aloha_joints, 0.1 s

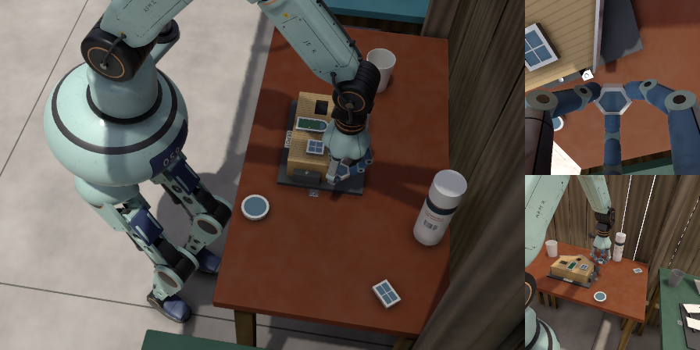R joints -9 23 107 -2 41 42, 450 69 913, 0 0 -100, 85 -53 0, 29, tips 0 -22 146, 20 11 146, -20 11 146. Torso joints 259. Base. Camera 671 -666 1968, -28 50 -82, 87 49 0
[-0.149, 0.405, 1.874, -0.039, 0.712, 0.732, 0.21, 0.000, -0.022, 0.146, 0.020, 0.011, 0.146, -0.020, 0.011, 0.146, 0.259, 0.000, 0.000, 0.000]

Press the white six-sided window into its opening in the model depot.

[-0.262, 0.384, 1.894, -0.066, 0.716, 0.916, 0.10, 0.000, -0.008, 0.139, 0.002, 0.001, 0.136, -0.001, 0.001, 0.136, 0.259, 0.000, 0.000, 0.000]
